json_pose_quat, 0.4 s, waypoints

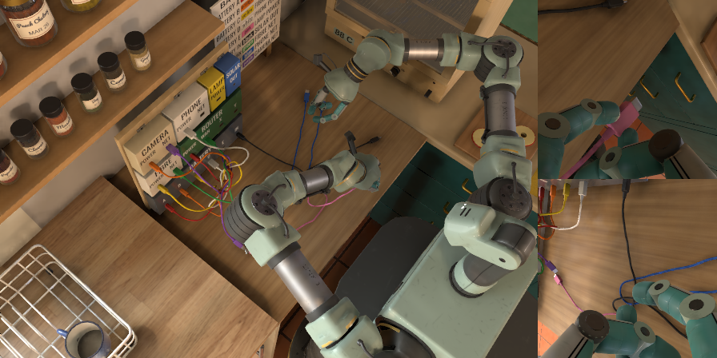R 534 -259 170, 27 58 -77, -32 -70 -64, 21, tips 0 29 103, 12 7 147, -12 6 147. L 322 -252 113, -11 -63 -77, -14 -76 64, 25, tips 0 -29 102, 14 -8 146, -14 -7 147. Base. Camera 148 435 1333, 27 -36 -89, -77 -64 2
{"right": {"position": [0.534, -0.259, 0.170], "rotation": [0.335, -0.918, 0.201, -0.074], "gripper": 0.021, "thumb": [0.000, 0.029, 0.103], "index": [0.012, 0.007, 0.147], "middle": [-0.012, 0.006, 0.147]}, "left": {"position": [0.322, -0.252, 0.113], "rotation": [0.337, 0.937, -0.084, -0.031], "gripper": 0.025, "thumb": [0.000, -0.029, 0.102], "index": [0.014, -0.008, 0.146], "middle": [-0.014, -0.007, 0.147]}, "base": [0.000, 0.000, 0.000]}

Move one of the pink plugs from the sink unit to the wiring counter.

{"right": {"position": [0.534, -0.258, 0.170], "rotation": [0.334, -0.918, 0.201, -0.074], "thumb": [0.000, 0.028, 0.100]}, "left": {"position": [0.320, -0.263, 0.033], "rotation": [0.338, 0.936, -0.096, -0.035], "gripper": 0.009, "index": [0.005, -0.007, 0.143], "middle": [-0.004, -0.007, 0.143]}}
